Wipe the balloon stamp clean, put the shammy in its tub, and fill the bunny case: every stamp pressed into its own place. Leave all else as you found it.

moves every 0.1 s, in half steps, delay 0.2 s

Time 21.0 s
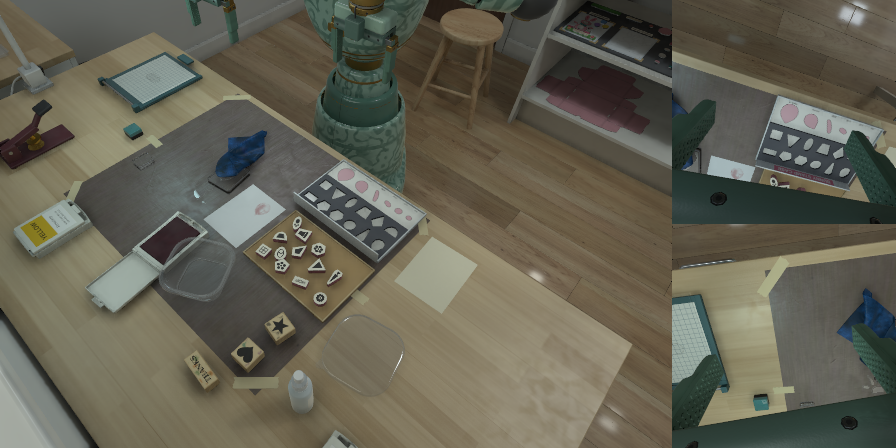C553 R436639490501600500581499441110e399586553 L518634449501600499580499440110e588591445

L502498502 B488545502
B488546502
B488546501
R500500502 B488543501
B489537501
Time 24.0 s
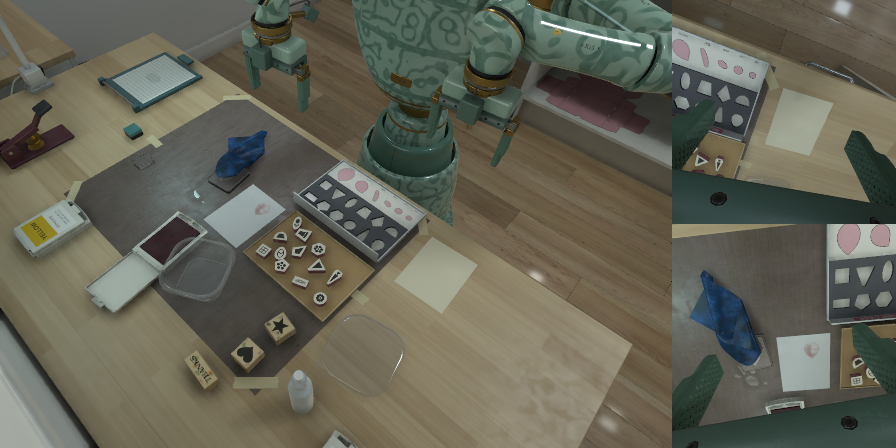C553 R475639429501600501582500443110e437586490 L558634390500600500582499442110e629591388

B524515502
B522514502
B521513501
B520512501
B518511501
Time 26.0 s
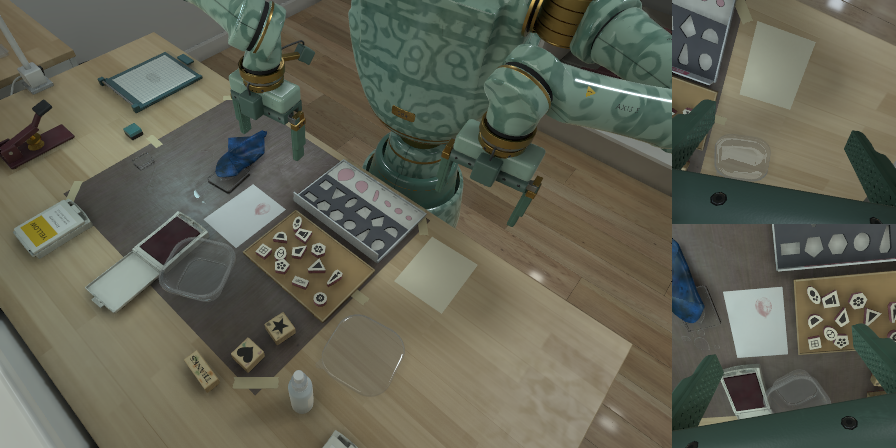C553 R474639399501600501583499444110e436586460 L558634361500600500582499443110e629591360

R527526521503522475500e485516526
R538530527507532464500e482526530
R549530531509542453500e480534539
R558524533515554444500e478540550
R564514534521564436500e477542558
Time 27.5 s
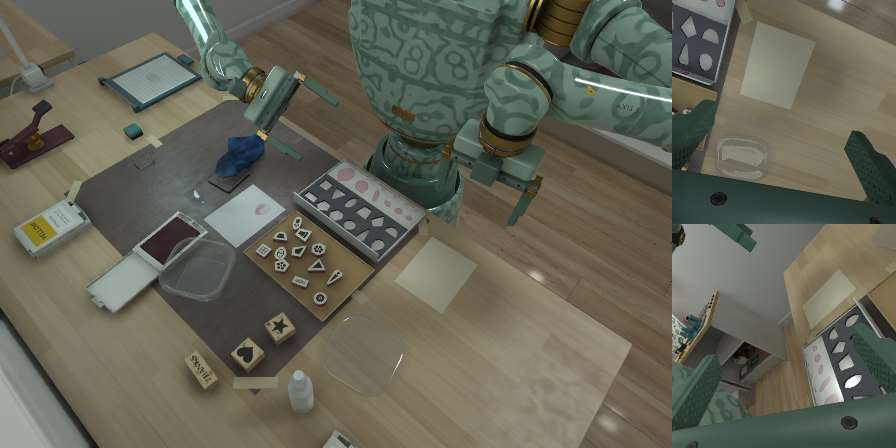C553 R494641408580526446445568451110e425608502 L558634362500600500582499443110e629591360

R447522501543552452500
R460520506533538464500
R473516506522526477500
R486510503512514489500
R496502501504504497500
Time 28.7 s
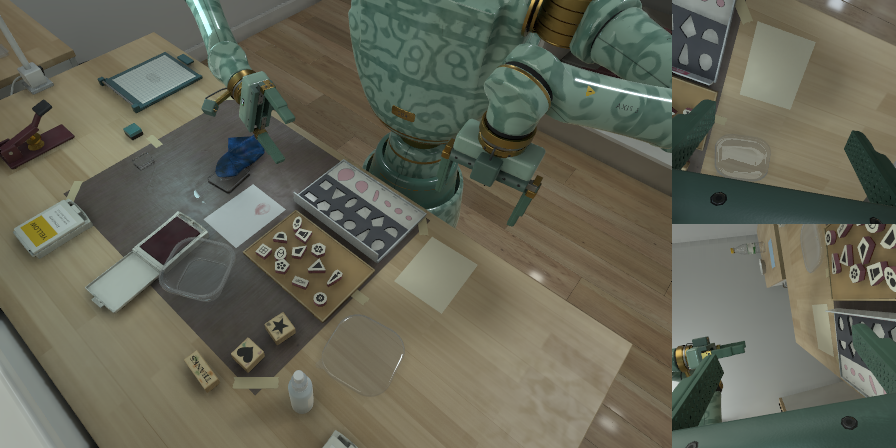C553 R479647408556524421478597513110e427609517 L558634362500600500582499443110e629591360

R484484475510518481500
R479480468515526472500
R475478460517532466500
R471478457520536459500
R464480456525542452500
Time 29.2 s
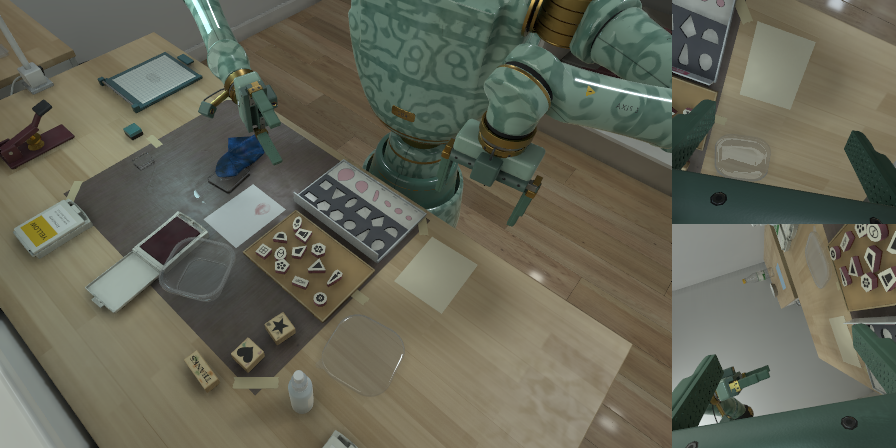C553 R475643401546523414498597525110e427609514 L558634362500600500582499443110e629591360

R465484458530546447500
R466490464535548442500
R471498471538550437500
R477508480541552434500
R486514493545554433500
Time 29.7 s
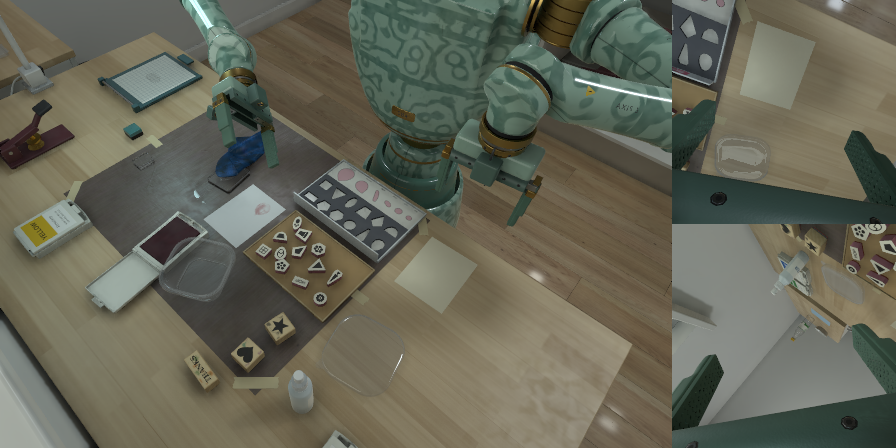C553 R466640390522532408555574539110e426609507 L558634362500600500582499443110e629591360

R497520505548554435500
R510524518550554438500
R521522532553552442500e502498459
R532520546557548449500e502500461
R537516558556544457500e504494458
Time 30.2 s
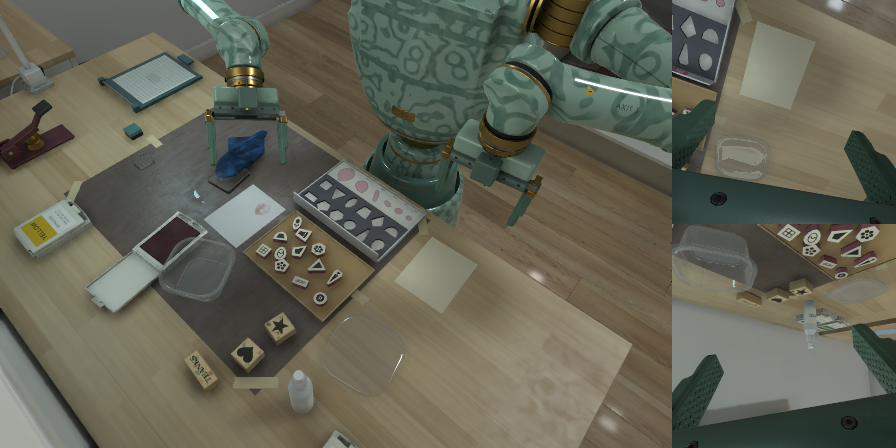C553 R465645391506563423598511517110e426609497 L558634362500600500582499443110e629591360

R540508563556540466500e504490458
R539500567554534474500e506490460
R535490570550530483500e506488462
R529486570545526491500e505486464
R523480563540520498500e505490464
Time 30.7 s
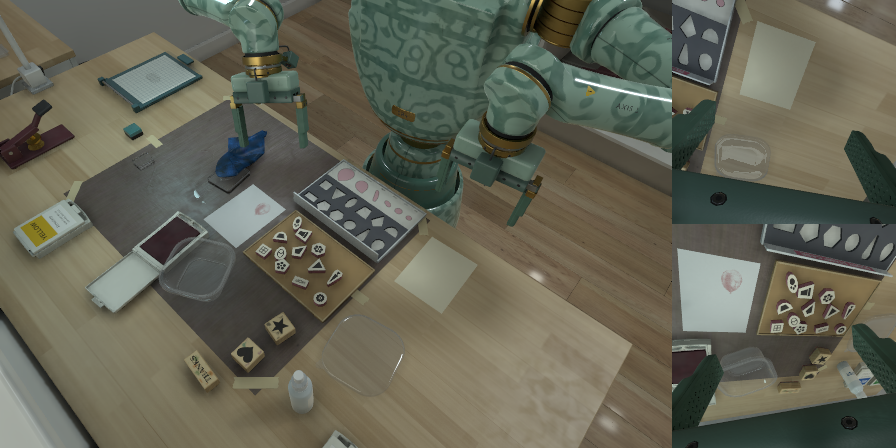C553 R475647407509591461595480475110e427607487 L558634361500600500582499443110e629591360

R518476556535514501500e507492466
R512476549529510504500e506490472
R509476541524508505500e507490474
R507478531518506507500e506492478
R503482524513504505500e505494483
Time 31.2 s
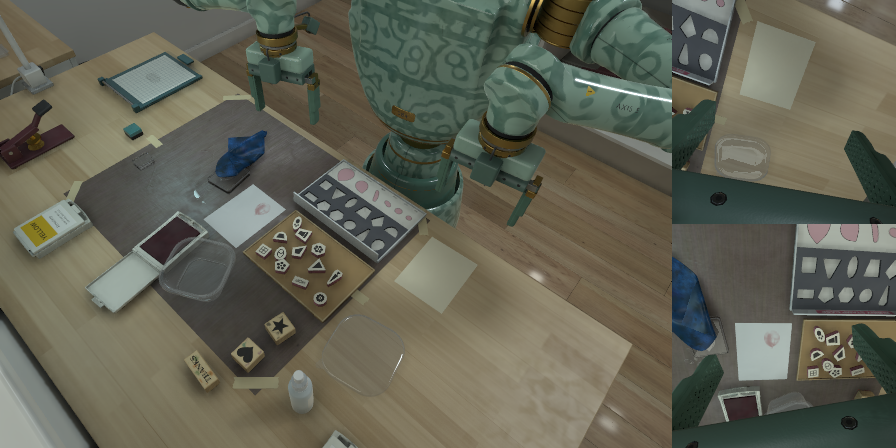C553 R480641423505599490589491456110e428605479 L558634362500600500582499443110e629591360

R502484518509502504500e503494487
R501490512507500505500e504496489
R501494506e503496493
Re502498498
R500500502
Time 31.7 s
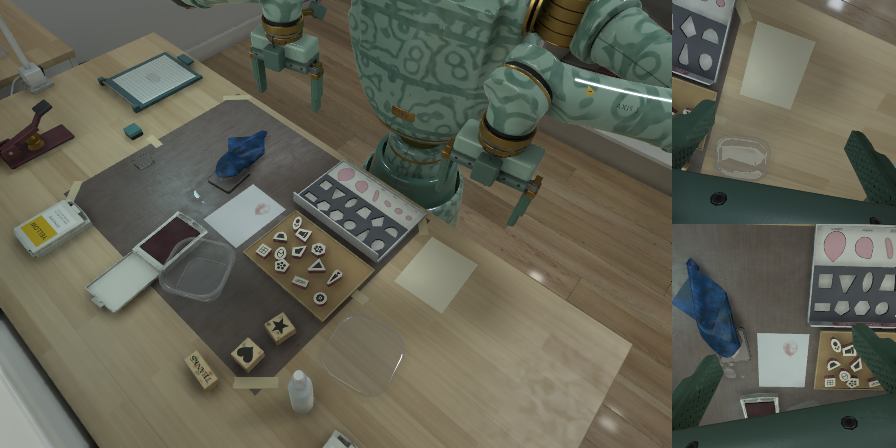C553 R480636427500600499589500453110e429603474 L558634361500600500582499443110e629591360

hold
hold
R491512506500500500486 L489502508498502500490
R480528512e490512531 L475504519496506503500
R462552522e489532553 L451510537495510505500
R449570529e493558573 L431514549491514508500
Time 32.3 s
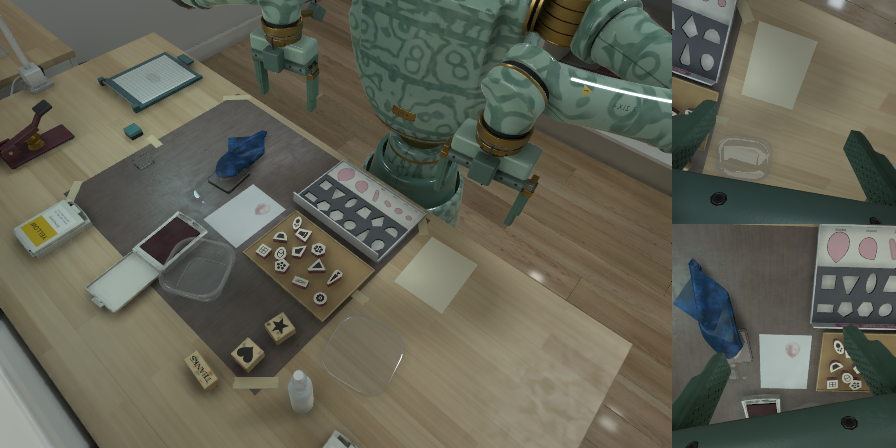C553 R479638428500600500589500454096e429604475 L556634363500600499581499442100e628591360

R441578531e501568584 L416516558490516510500
R440582533e507564584 L412518566488518511500
R440582533e512556585 L410520566488518513500
R440582533e517548580 L408520566490518512500
R439580531 L406518569490518512500
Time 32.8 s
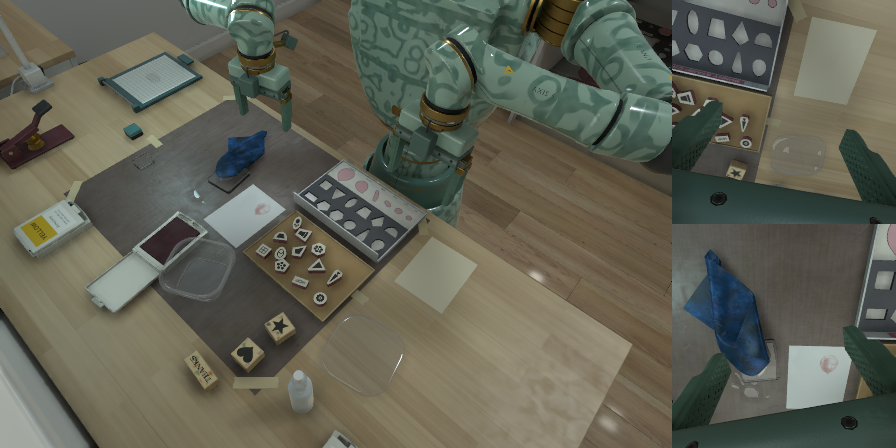C553 R465659436500600500589500454096e428618494 L536639377492599490572499431100e609594355

R443576530 L406518569491518514500
R458558523 L408520566491518514500e403532524
R475538516 L410520566491520514500e407538532
R487518507 L415518561493518514500e416534536
L424516555494516511500e428530536
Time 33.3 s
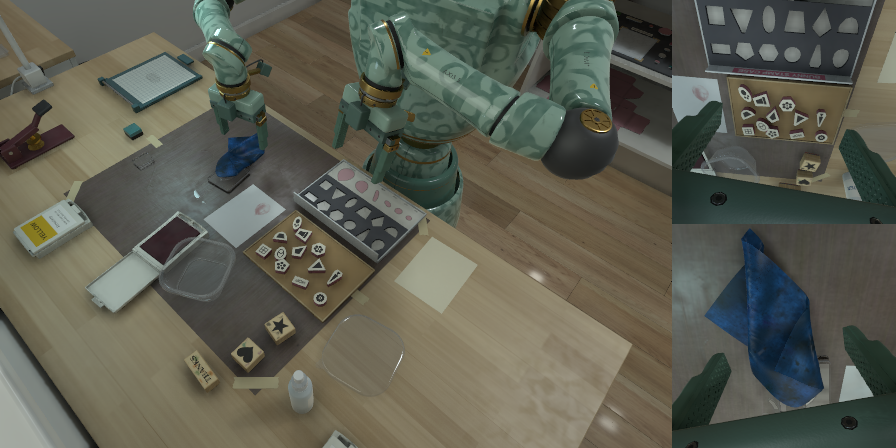C553 R450678444500600500589500454096e433627513 L510644394479596483560499420100e581599358

L443510541496512509500
L465506526497506507500
L484502512499502504500
L496500503
hold
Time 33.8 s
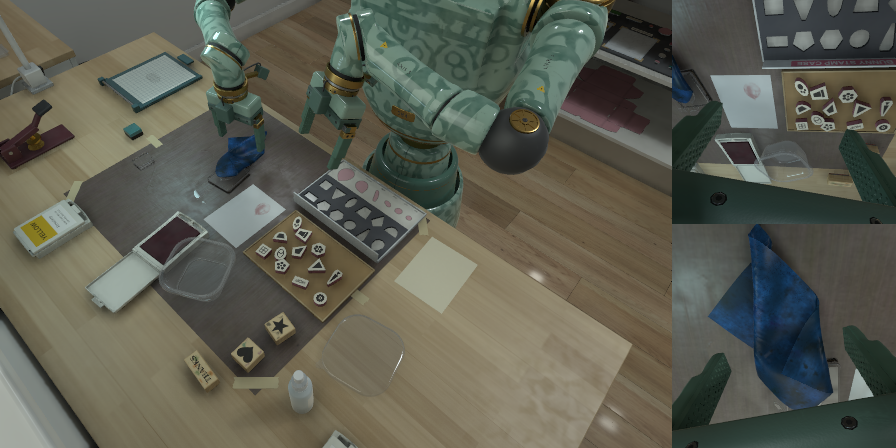C553 R449679444500600500589500454096e433627514 L494647405470594482551500414100e564606366

hold
R500508502
R500520502
R500530500
R500534500
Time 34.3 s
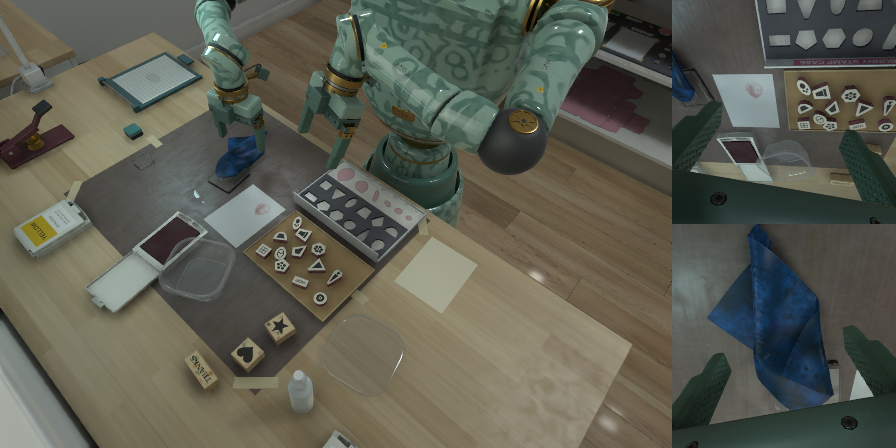C553 R449681444500600500588500453096e433628514 L494647405469593482551500414100e564606366

R500532502
R500524502
R502512502
hold
hold
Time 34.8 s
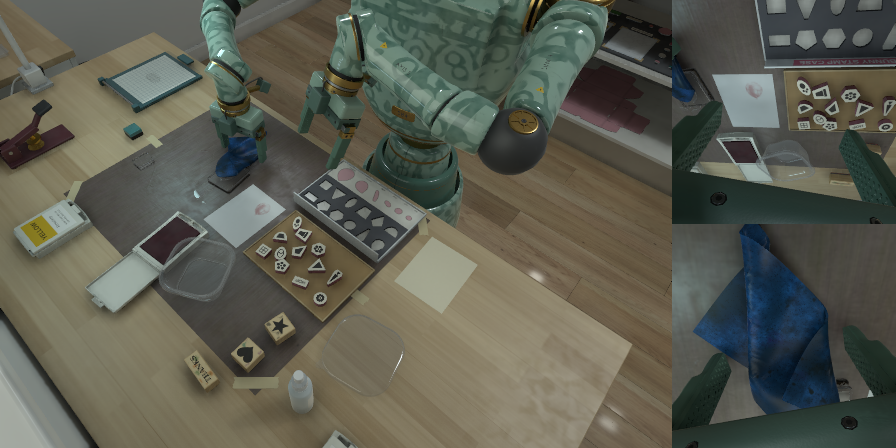C553 R449688445500600500589500454096e436631515 L494647405469593482551500414100e564606366

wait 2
R500500500500500500460
R500500500500500500460
R500498500500500500460
R500498500500500500490
R500498500500500500490
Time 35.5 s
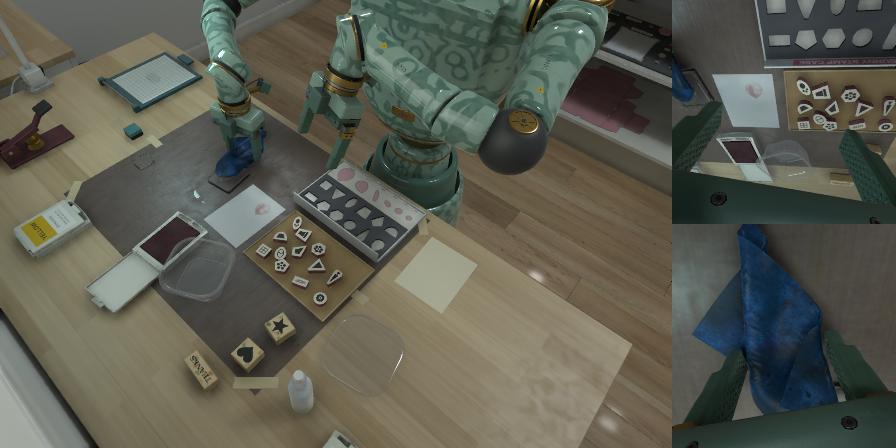C553 R449689445500600500589500454056e436632515 L494647405469593482551500414100e564606366

R500500500500500500490
R500500502500500500490
R502500502500500500490
R502498500500500500490
R500498500500500500490
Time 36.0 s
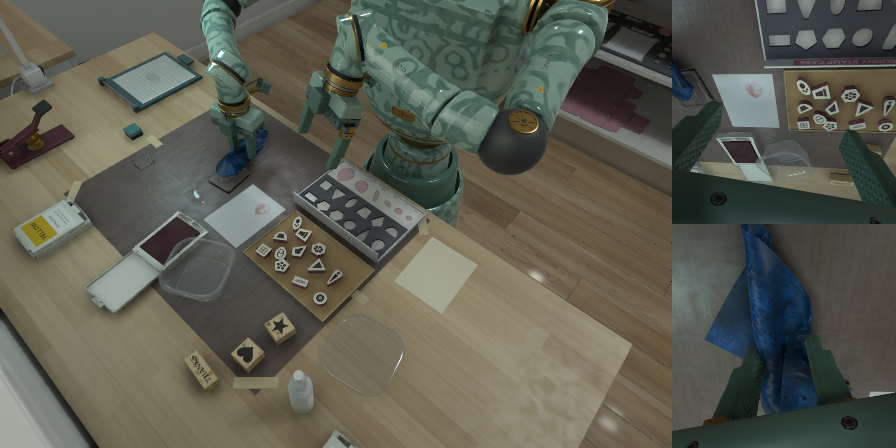C553 R449689445500600500589500454031e436632515 L494647405469593482551500414100e564606366

R500500500500500500490
R500500500500500500492
R500498502500500500494
R500498502
hold
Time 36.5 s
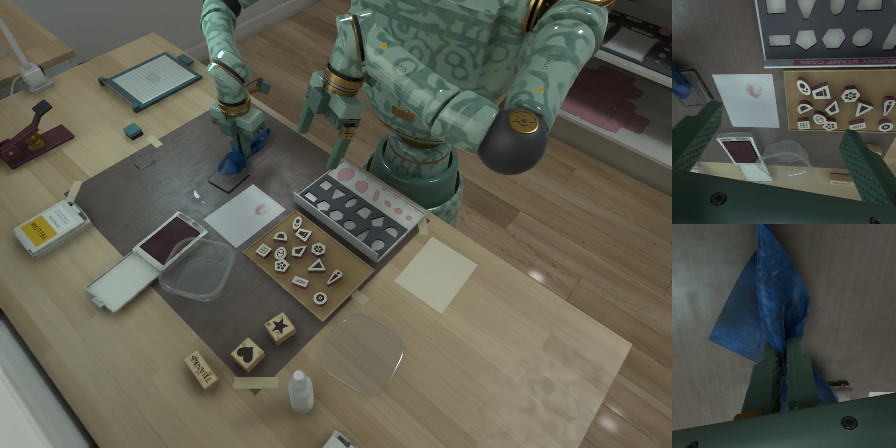C553 R449689444500600500589500454007e436632515 L494647405469593482551500414100e564606366

hold
hold
R500500500500500500490
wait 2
R502496500 L498500500498502502500
R502482500 L488508502497514505500
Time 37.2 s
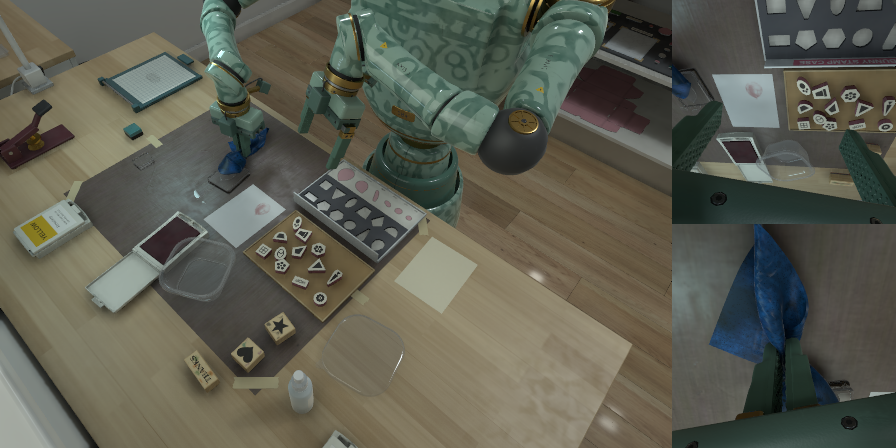C553 R449689445500600500589500454005e436632515 L494647405469593482551500414100e564606366

R500466502 L474520503496526509500
R497440507 L454532506495542515500
R493418516 L440542508494554520500
R487410527e480446523 L437546511493560524500
R483416536 L437546513495562526500
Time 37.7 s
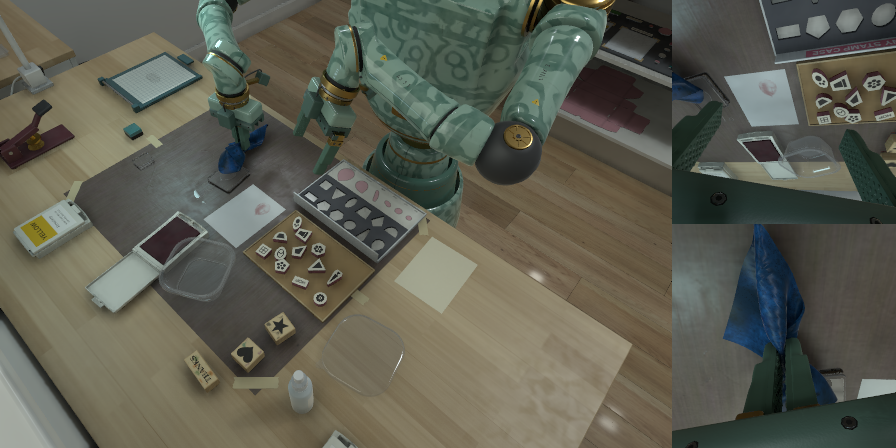C553 R449681445500600500589500454005e433628515 L488652406460591487533501406100e565615368

R486436532 L437546513499562527500
R490458522 L438546515503562526500
R494480511 L440546515505562525500
L444544514507558523500e486530532
L455536511508546519500
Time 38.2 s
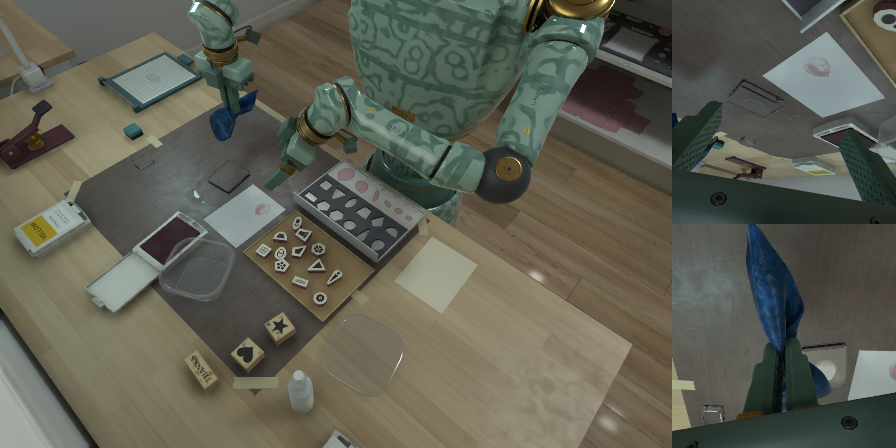C553 R446662452500600500589500454005e430614522 L471664409442580515477501403100e569631374

L469526509507532513500
L483512506504518507500
L495502503501506504500
hold
L502498500
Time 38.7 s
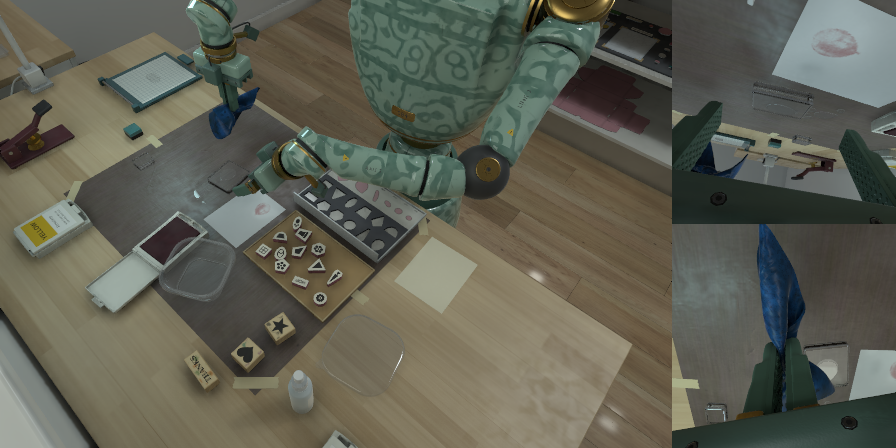C553 R445662452500600500589500454005e430614522 L460673412442570542442501419100e564636381

hold
hold
hold
hold
hold
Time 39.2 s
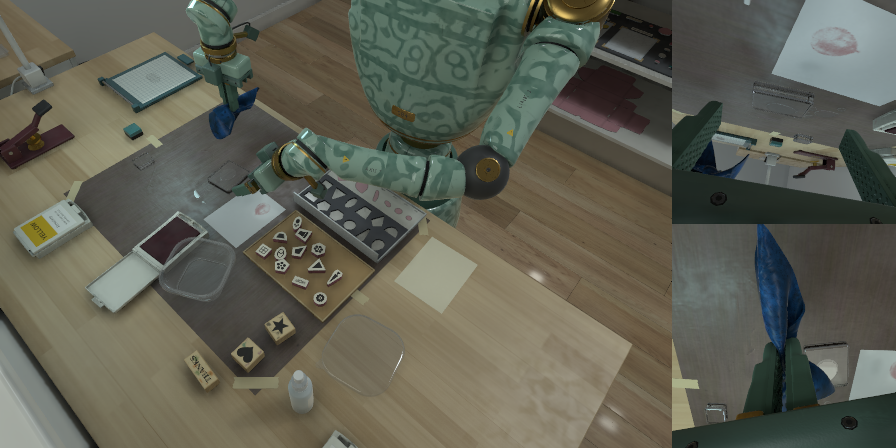C553 R445662452500600500589500454005e430614522 L460673412442570542442500419100e564636381

hold
hold
hold
hold
hold
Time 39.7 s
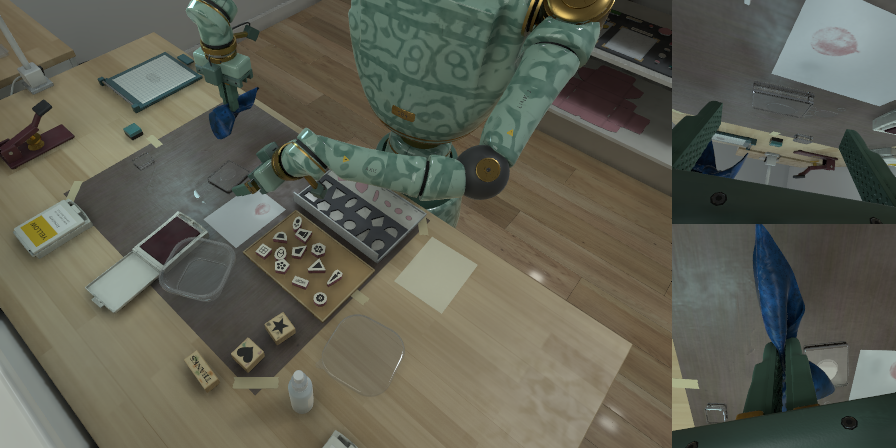C553 R445662452500600500589500454005e430614522 L460673412442570542442500419100e564636381

hold
hold
hold
hold
hold
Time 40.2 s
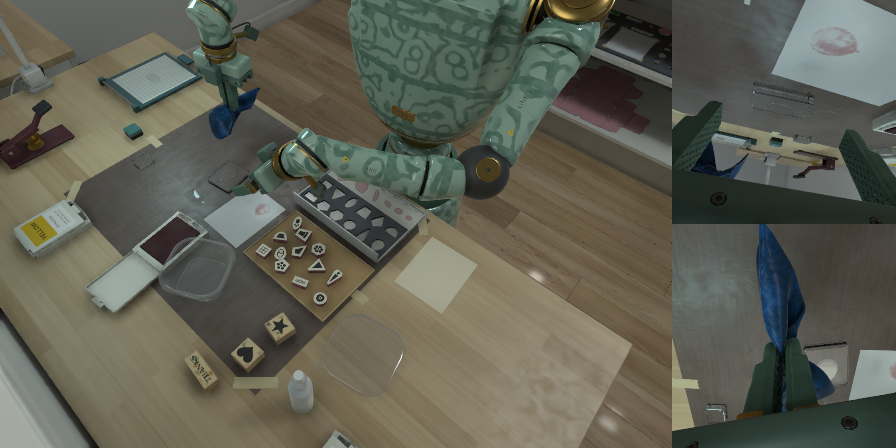C553 R445662452500600500589500454005e430614522 L460673412442570542442500419100e564636381

hold
hold
hold
hold
R500498500496488501500 L493506508
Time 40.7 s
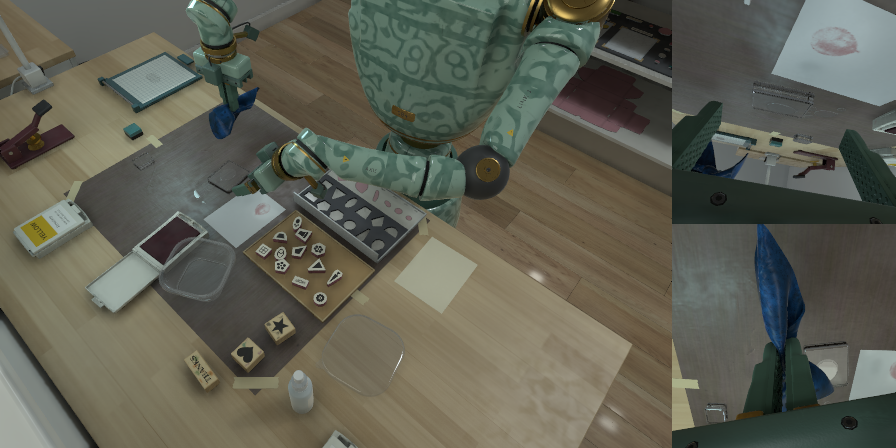C553 R445662452500600500589500454005e430614522 L460673412442570542442500419100e564636381

R500500502493472504500 L483512516
R501500504489456504500 L467524527500498500500
R501500504485442505500 L458534533500496500500
R501500504482436504500 L460538533
R503500504484436501500 L467538527
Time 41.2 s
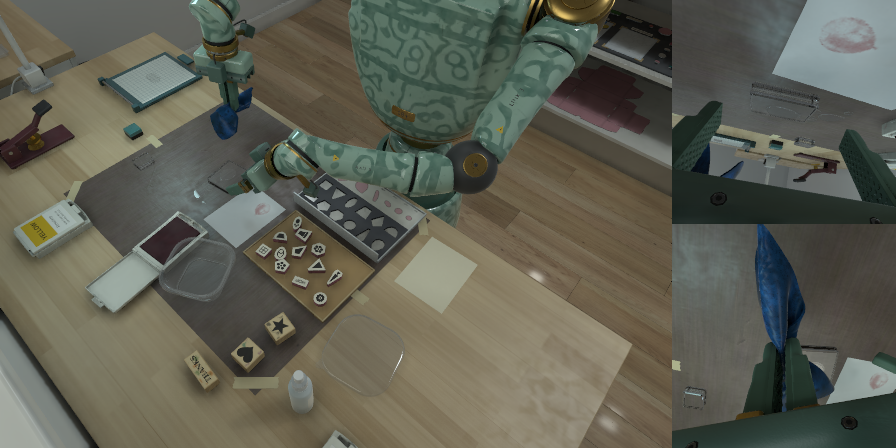C553 R445662453499600494597500477005e430613526 L455677416441570542442500418100e560637384

R505500503483434497500 L477532519498498500500
R505500503483434495500 L488524511
R505498505483434495500 L495512505
R507498505485434495500
R508500507486436493500
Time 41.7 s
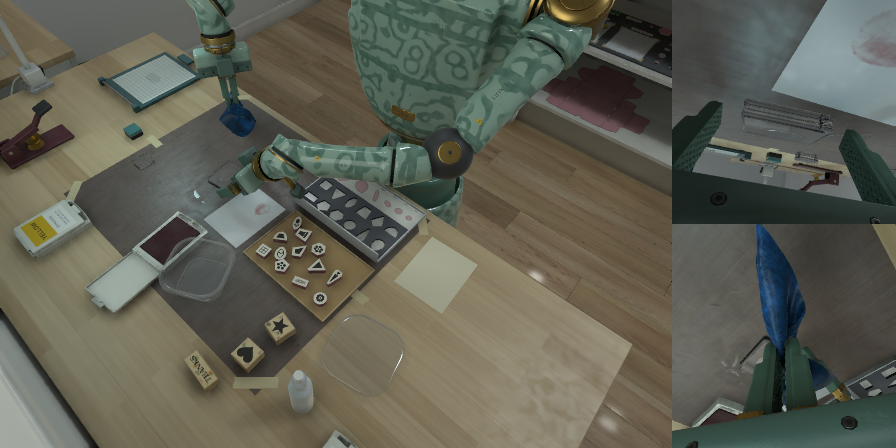C553 R446662454509597480593499537005e433604536 L448685421441570541443500418100e552639394

R508500509488438490500
R508498507490448490500
R505498505492462493500
R503500504495480497500
hold
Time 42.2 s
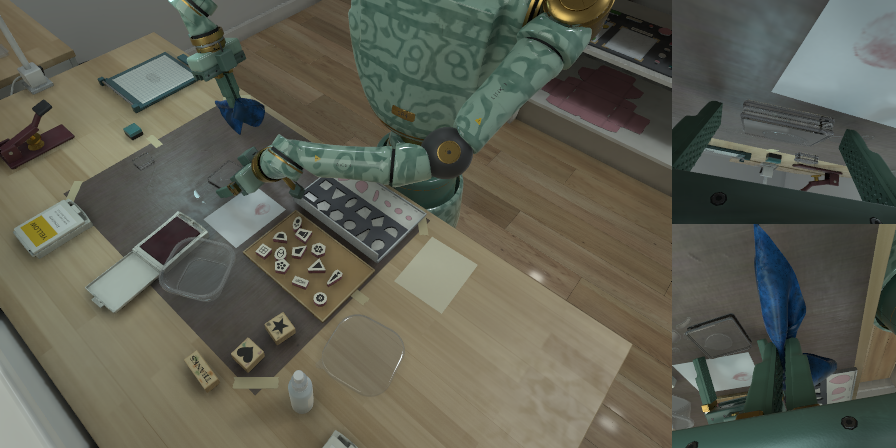C553 R448662455530593478559500581005e433598539 L448685421441570540444500417100e552639395

R502498502500498500500
hold
hold
hold
hold
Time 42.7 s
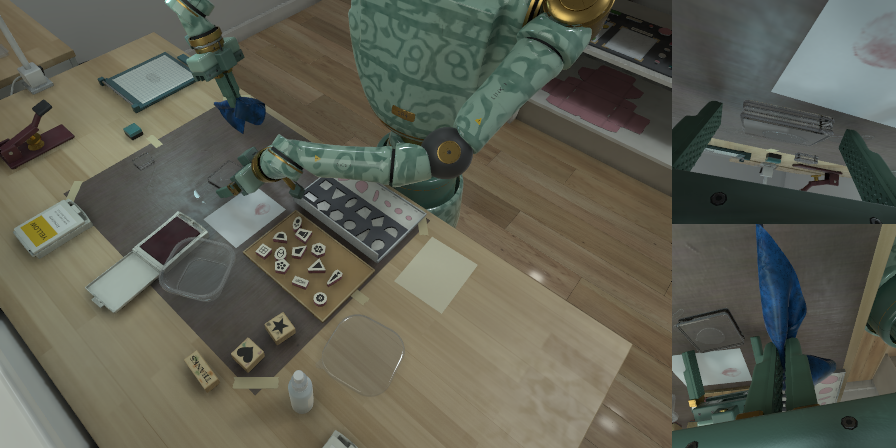C553 R448662456531593479557500582005e433598539 L448685421441570540444500417100e552639395

hold
hold
L502500500500500500460
hold
hold
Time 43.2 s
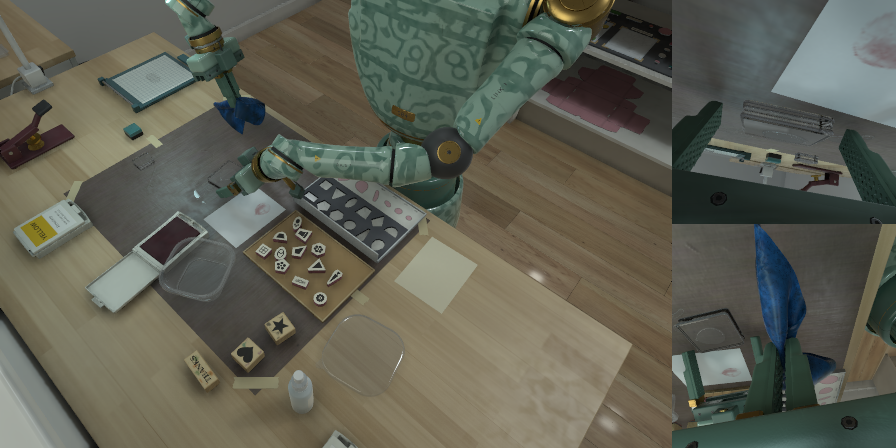C553 R448662456531593479557500582005e433598539 L448685421441570540444500417100e552639395

L500498502
L501498506
L507498515
L516496527
L523496542
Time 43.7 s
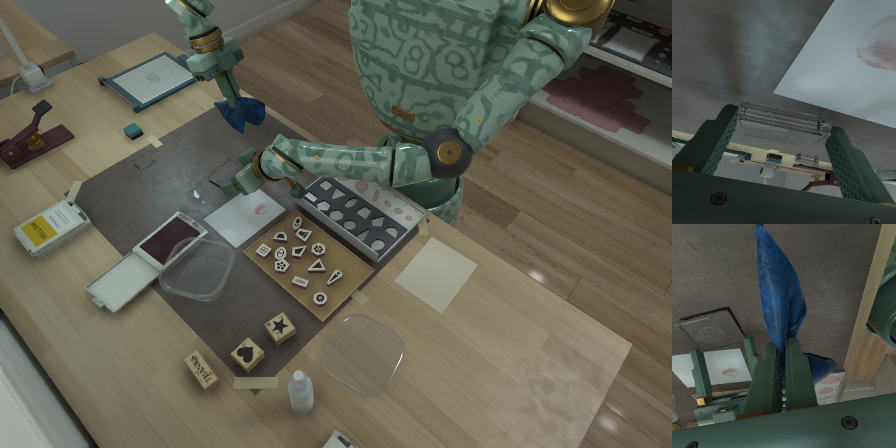C553 R448662456531593479557500582005e433598539 L448685422441570540444500417075e552639395

R504504499 L530498553
R511514492 L533498559
R523530485 L532496557
R534546477e504576481 L530498557
R537558474 L530498555502502500500
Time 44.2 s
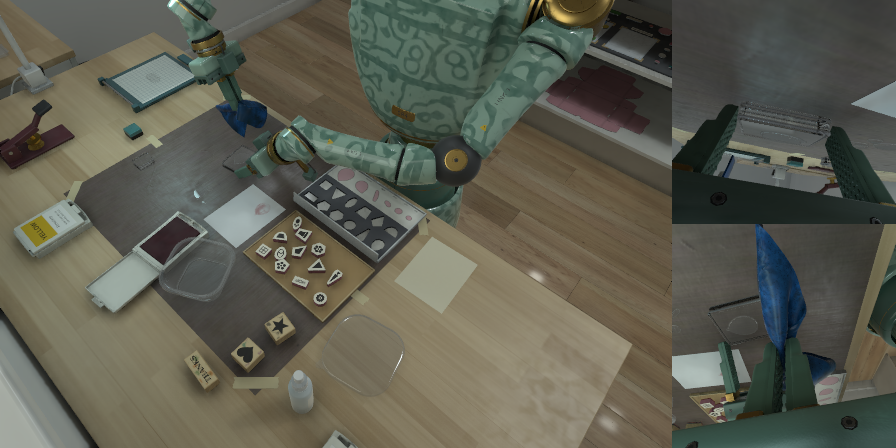C553 R449665454531593479557500582005e433601538 L455685435441570540444500417075e557643394

R530560479 L524498544
R519554486 L516498527
R511544494 L509498514
R504532499
R502516502
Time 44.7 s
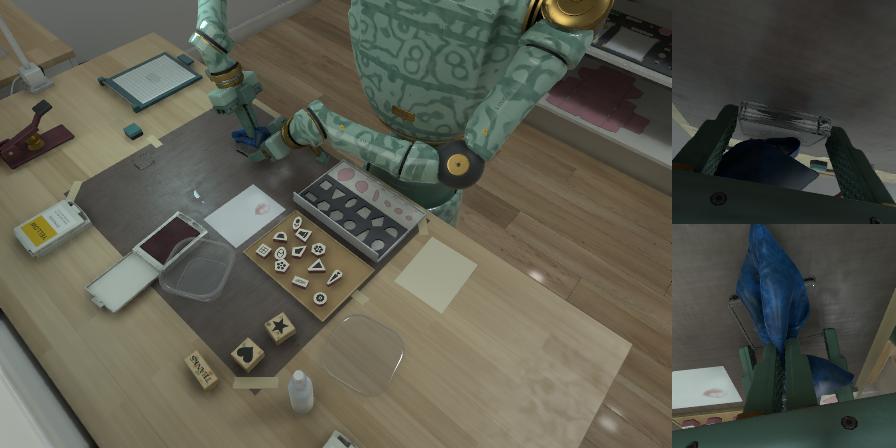C553 R457680449531593479557500582005e435619533 L461685446441570541443500418075e560647396

L500498500500500502500
hold
hold
R500500500
R495500495
R482500481
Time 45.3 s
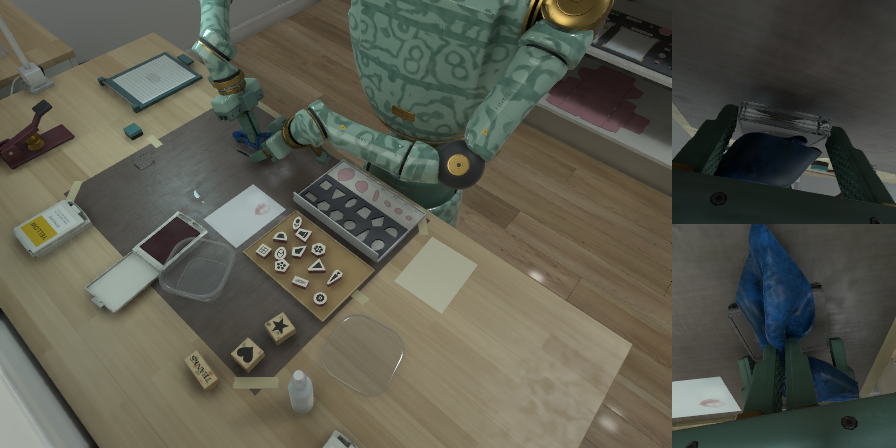C553 R457683449531593479557500582005e436622532 L461685446441570540443500418075e560647396

R474500473
R484500483500498502500
R502502502
R519500525
R527500539
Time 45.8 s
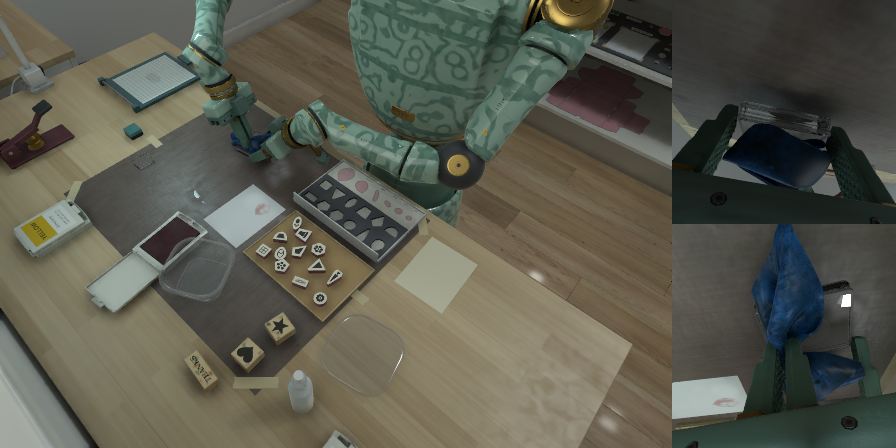C553 R453683445531593479556500583005e436624529 L461685446441570541444500417075e560647396

R521502543
R511500534
R497500517
R485500497
R474500475
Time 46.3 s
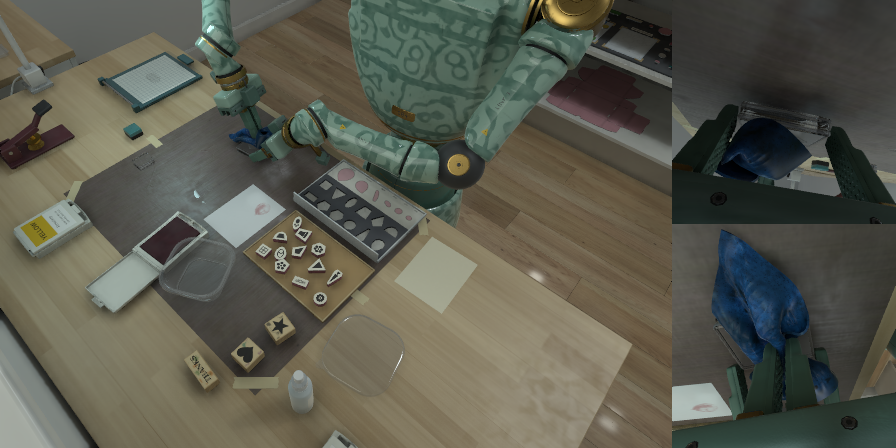C553 R458683454530593479556500583005e436617536 L461685446441570541443500418075e560647396

R470502463500500500500
R478502464
R490500473
R507498494
R522500516
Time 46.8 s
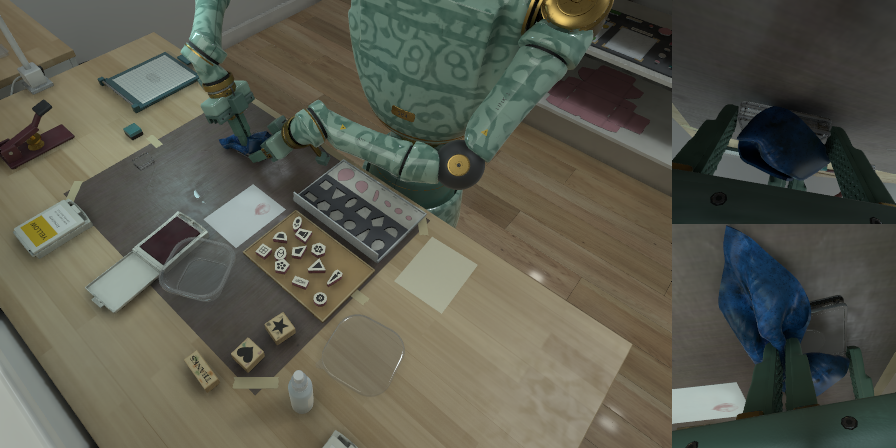C553 R452683447531593479556500583005e436622531 L461685446441570540444500417075e560648396

R529502533
R531502539
R522502534
R508502519
R493502495
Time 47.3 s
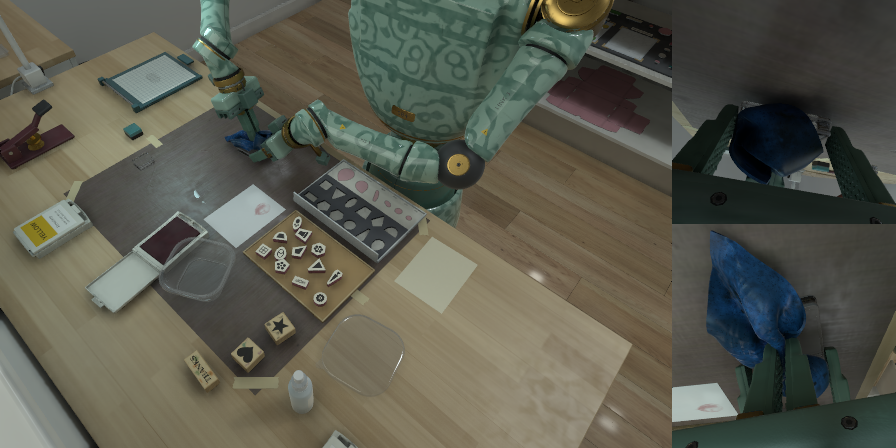C553 R457683453530593479557501582005e436619534 L461685446441570541443500418075e560647396

R481502475
R475500460
R479500457
R493500467
R507500484
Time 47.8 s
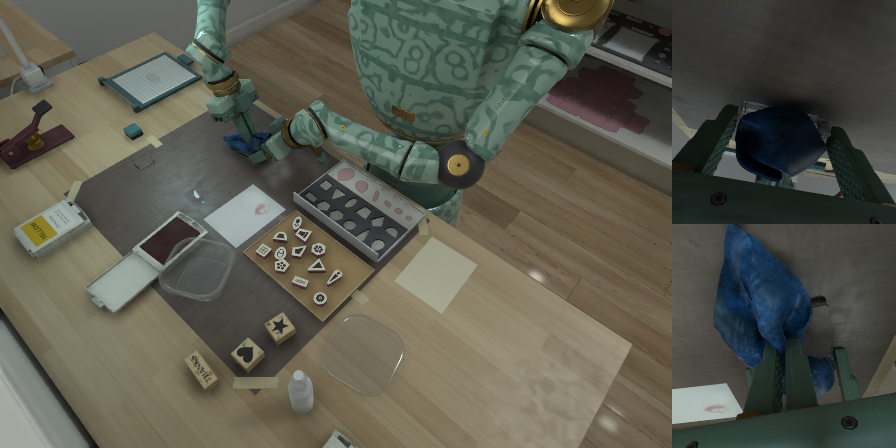C553 R454684448531593480556499583005e436621532 L461686445441570540444500417075e560647396

R524500505
R534502526
R534502536
R528502535
R515502521
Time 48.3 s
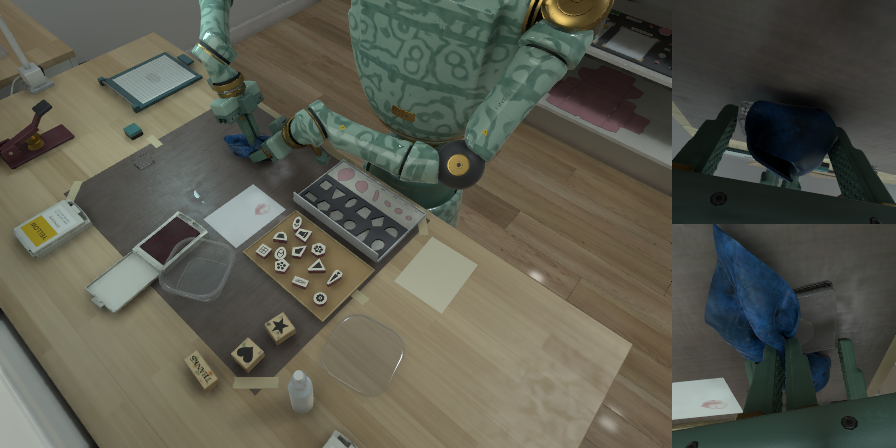C553 R458684449530593479557501582005e436623531 L461686446442570541443500418075e560647396

R500502502
R485502479
R476502462
R479502457
R488500464
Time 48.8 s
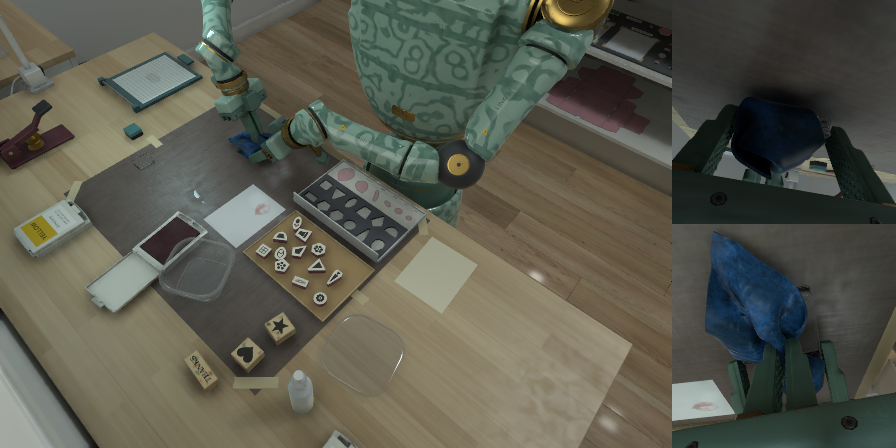C553 R458684449531593480556499583005e436621533 L461686445441570540444500417075e560647396

R502500481
R517502503
R530502524
R533502538
R527502539
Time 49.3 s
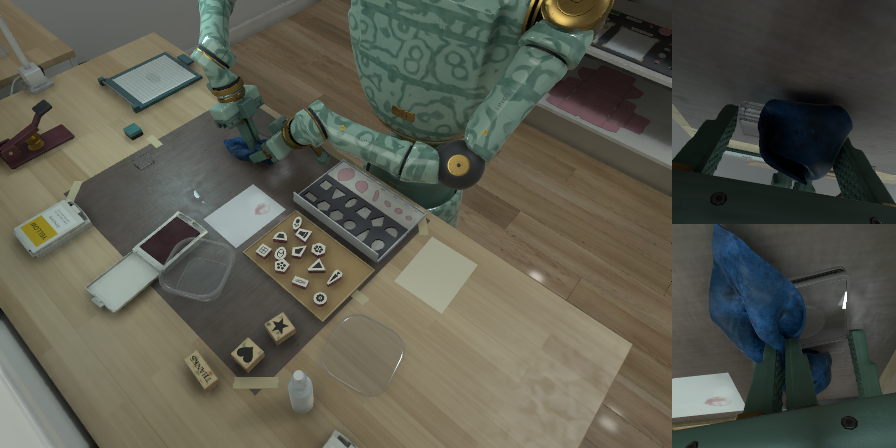C553 R458684445530593479557500582005e436626527 L461686446441570541443500418075e560647396

R514502528
R495502507
R481502488
R471502469
R469500459
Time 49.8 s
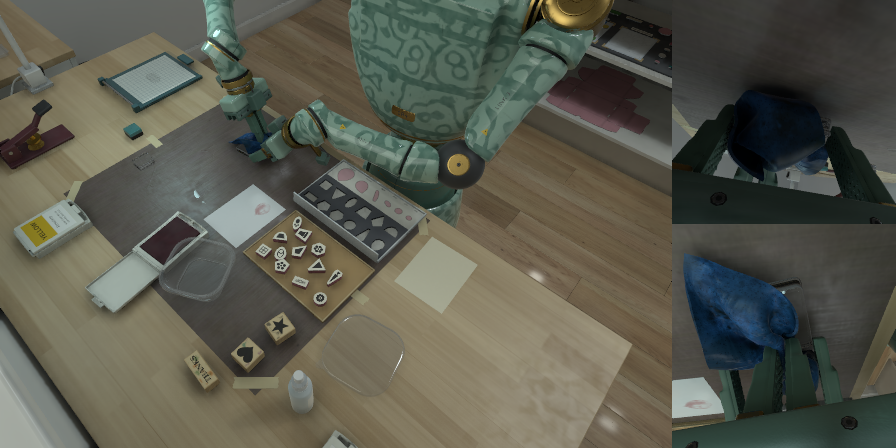C553 R461684451531593479556500583005e436621533 L461685446441570540444500417075e560647396

R478500466
R492502481
R507500505
R519500525
R527502539
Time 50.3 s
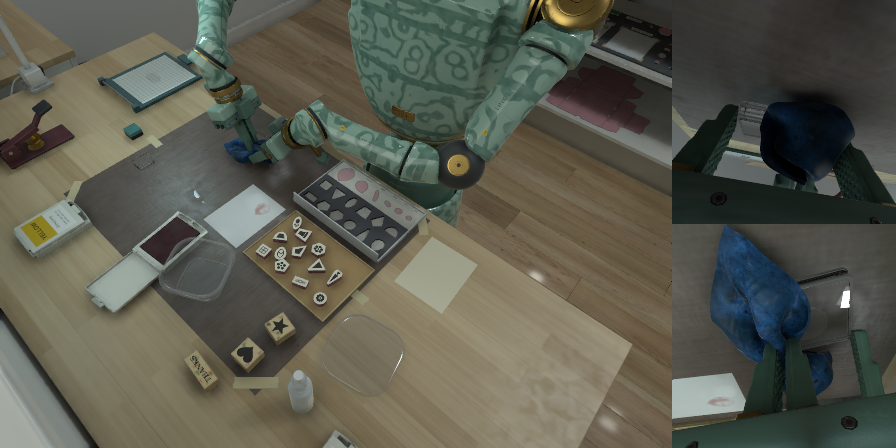C553 R456684444531593479556500583005e436626527 L461686446441570540444500417075e560647396

R524502544
R511502534
R495502515
R482502492
R477502476
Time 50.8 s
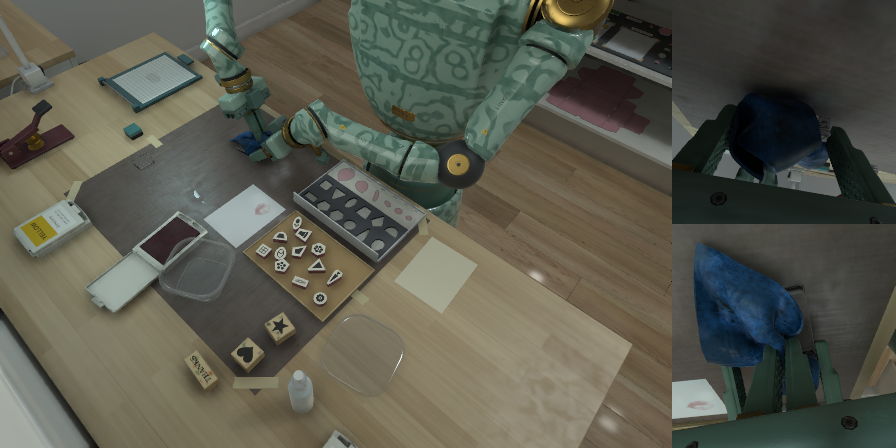C553 R460683452530593479557500582005e436619534 L461685446441570541443500418075e560647396

R486500481
R494500491
hold
hold
hold
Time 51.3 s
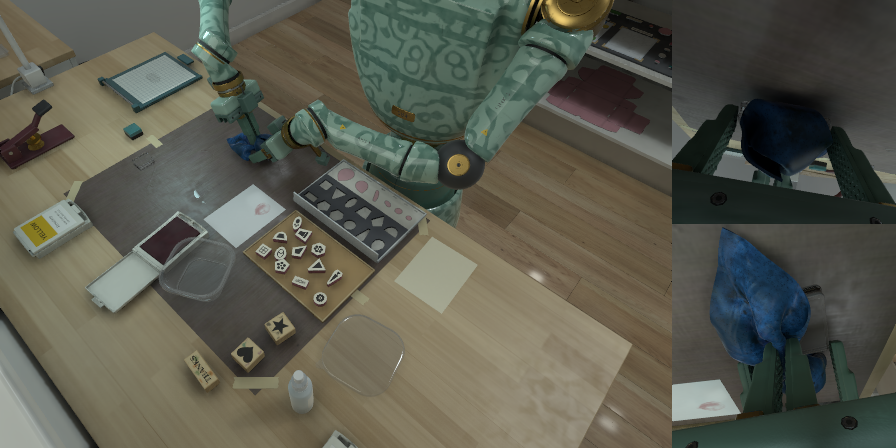C553 R457683449531593480556499583005e436621532 L461685446441570540444500417075e560647396

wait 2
R500488500
R500474500
R498452502500500502500
R495432503503500505500 L502500498
R485422505509500512500 L495500487
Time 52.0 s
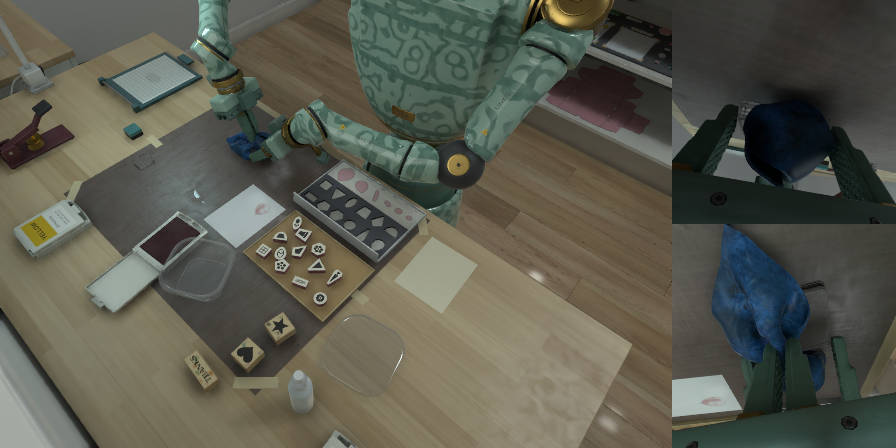C553 R457681449530593479557500582005e435620532 L461685446441570541443500418075e560647396

R475422509517500521500 L488500474
R466424511523498530500 L481500459
R460432513525498533500 L474500446
R465448509520500528500 L473500440
R477466505512500520500 L474500442
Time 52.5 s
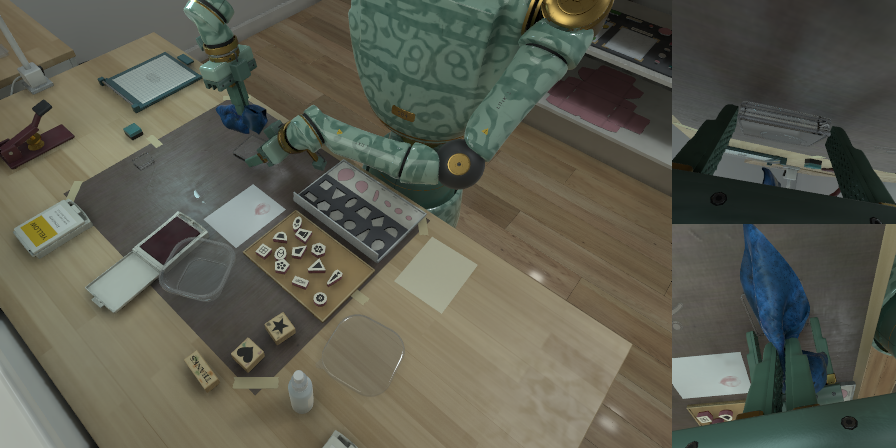C553 R451661451515598489557500582005e431612527 L458685441441570541443500418075e559646395

R488484502 L478498454
L485498468
L492498483
L499498494
hold
